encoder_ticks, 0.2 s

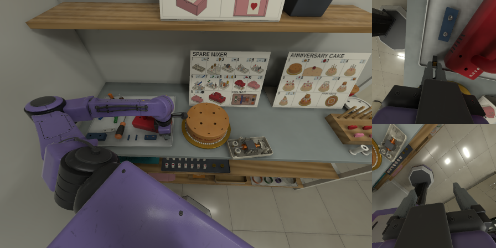R joints 163 74 57 118 8 -152 109, 341 -319 375, 0 0 -100, 0 -100 0, 94. L joints 44 83 120 135 -74 -100 -153, 351 288 46, 0 0 -100, 83 56 0, 11. Torso joints 779. Base. Head 31 55. Camera 112 37 624, 49 29 -82, 52 -86 0
3900,2884,2696,3387,2142,320,3293,94,2554,2991,3418,3589,1211,908,302,11,779,0,0,2048,2401,2675

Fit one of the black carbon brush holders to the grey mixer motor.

3900,2885,2696,3387,2142,320,3293,94,2558,2993,3420,3591,1219,903,304,0,779,0,0,2048,2400,2675
